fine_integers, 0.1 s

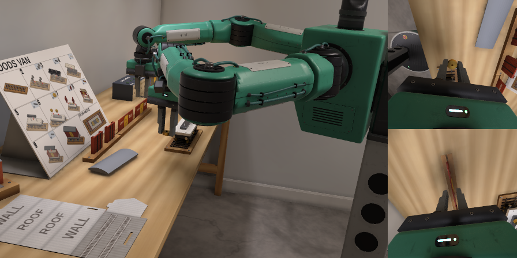R 720 73 86, 0 0 -100, -96 -29 0, 21. L 438 356 84, 0 0 -100, 100 5 0, 24. Base. Camera -123 1309 463, 42 -85 -32, -88 -47 8
72024,7320,8600,25213,-18659,13,2142,43814,35568,8417,-21600,-22799,-47,2389,0,0,0

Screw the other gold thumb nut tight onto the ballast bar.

72025,7292,8625,25215,-18663,13,2142,44435,30148,9853,-22172,-22295,106,1920,-1,-3,-3
